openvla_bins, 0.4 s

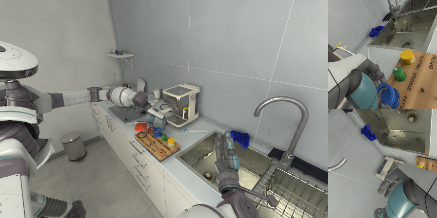R 239 110 577, 6 -95 31, 7 31 95, 36, tips 21 30 153, 34 86 155, 9 86 155. L -43 141 1071, -1 90 43, -100 2 -7, 51, tips 20 -18 153, 34 -88 155, 9 -89 155. Base. Camera 696, -5 -89 -45

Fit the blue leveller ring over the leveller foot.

128 128 128 128 128 128 77 128 128 128 128 128 128 128 128 128 129 142 135 128 126 127 77 128 128 128 128 128 128 128 128 128 128 128 128
